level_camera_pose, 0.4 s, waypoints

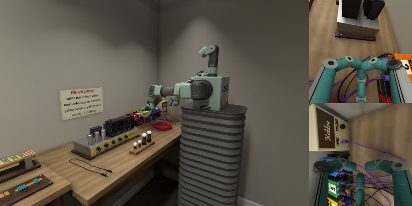R 193 322 1720, -20 82 53, 28 57 -77, 20, tips 0 -18 133, 16 9 132, -15 9 133. L -96 371 1377, -58 66 -47, -80 -58 16, 1, tips 0 8 130, 8 -1 134, -8 -2 134. Base. Camera 482, 0 17 98, 100 -1 0
R548580680480582553528557423020t500500500i500500500m500500500 L476593594442566453420442516001t500500500i500500500m500500500 B500500500

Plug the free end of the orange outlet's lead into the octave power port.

Ri499500500m500500499 L473593597424557471439449560002t500492496i480508483m519508484
